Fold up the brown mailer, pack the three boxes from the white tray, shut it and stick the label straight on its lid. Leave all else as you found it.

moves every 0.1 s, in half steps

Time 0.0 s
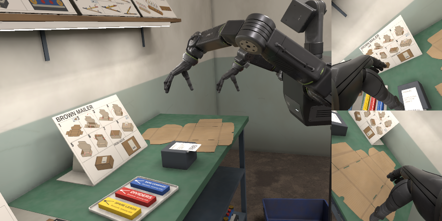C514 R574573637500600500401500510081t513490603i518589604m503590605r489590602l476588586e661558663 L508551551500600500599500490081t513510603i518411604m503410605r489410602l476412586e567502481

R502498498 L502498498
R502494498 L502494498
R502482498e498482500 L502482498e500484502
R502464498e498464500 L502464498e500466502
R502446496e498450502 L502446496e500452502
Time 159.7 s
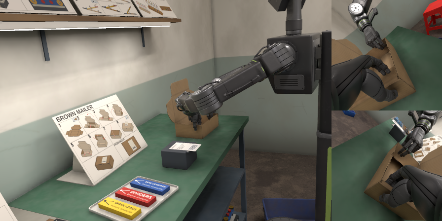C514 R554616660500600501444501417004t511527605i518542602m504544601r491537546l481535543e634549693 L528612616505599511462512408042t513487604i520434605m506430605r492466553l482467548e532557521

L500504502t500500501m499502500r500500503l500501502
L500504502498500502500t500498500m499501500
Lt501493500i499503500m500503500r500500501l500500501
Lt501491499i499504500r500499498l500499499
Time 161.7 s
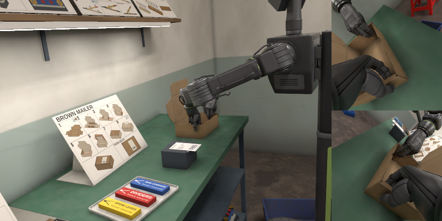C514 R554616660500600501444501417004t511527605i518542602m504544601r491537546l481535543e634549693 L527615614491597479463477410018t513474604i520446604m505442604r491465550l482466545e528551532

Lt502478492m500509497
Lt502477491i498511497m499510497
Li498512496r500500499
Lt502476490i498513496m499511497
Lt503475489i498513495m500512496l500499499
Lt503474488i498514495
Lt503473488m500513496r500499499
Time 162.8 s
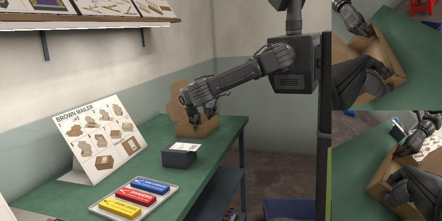C514 R554616660499600501444501417004t511527605i518542602m504544601r491537546l481535543e634549693 L527615614491597479463477410016t512474604i519447604m505443604r492464548l482465544e528551532

hold
hold
hold
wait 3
L498500500508498496500t502481493i499509497m500508497
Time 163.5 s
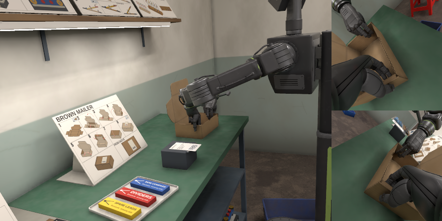C514 R554616660500600501444501417004t511527605i518542602m504544601r491537546l481535543e634549693 L527615614491597479463477410016t512473604i519447604m504443604r492464547l482465543e528551532

L500496502520500493500t500497499i500502499m500501499
L500492504529500489500t500501500i500499500m500499500
L504492506533500488500t500502500i500498500m500497500
L504490506531500487500t500501500i500498500m500496501
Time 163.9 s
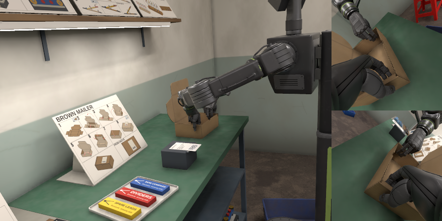C514 R554616660500600501443501418004t511527605i518542602m504544601r491537546l481535543e634549693 L527614615496600491462491408022t512478604i519445605m505442604r492464547l482465543e529553527

L504492506531500487500t500500499i500498500m500497500
L504494506527500489500t501506499i500493500m500492500r500500501l500501502
L502496504520500491500t501503500i500494501m500496501r500500503l500501503
L502498504514500493500t502503500i500493501m500496501r500501503
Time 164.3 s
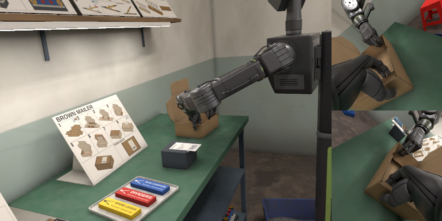C514 R554616661500600501443500418004t511527605i518542602m504544601r491537546l481535543e634549693 L528613616502600505462506408033t511484604i519440605m505436604r492464548l482466544e531556522

L502502502t501500500i501497500m501502501r500502507l501501506
L500504500t501498500i501500500m501500500
L500506500498500500500t502484498i500508499m500506499r500501503l501501503
L500508500488500505500t503472492i499514497m500512496r500499498l500500498
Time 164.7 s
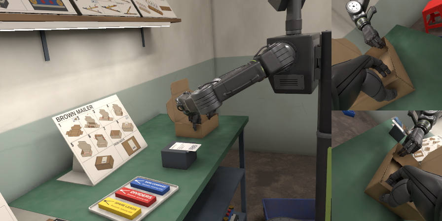C514 R554616660500600501443501418004t511527605i518542602m504544601r491537546l481535543e634549693 L528613616504599510462511408036t512485604i520437605m505435605r492466555l482467550e531557521

L500510500478500509500t504464486i498518495m499517494r500500497l500500498
L500510502471500513500i499513496l501500498
L502510504469500513500t505468487i499510498m500509498r500500498l501499498
L502508506469500513500t505470487r500500498
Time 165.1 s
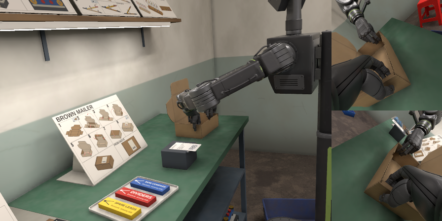C514 R554616660500600501443501418004t511526605i518542602m504543601r491537546l481535543e634549693 L527614615499600498462498408014t511475602i519450602m505447601r492466552l482467547e530555525

L502508504469500513500r500500498l500500498e488480541
L500508502471500513500r500500498l500500498
L498508500477498511500r500500498
L496508496484498507500t505469485l500500498
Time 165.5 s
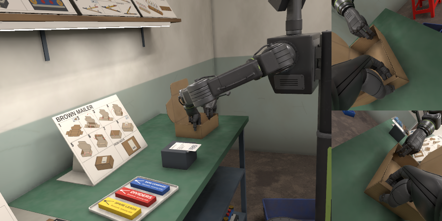C514 R554616660500600501443501418004t511527605i518542602m504543601r491537546l481535543e634549693 L527615615493598483462482409015t512475604i519450603m506446602r492466549l482466545e528552531

Lm499507499r500499498l500499499
hold
hold
hold
Lr499499499l500499499
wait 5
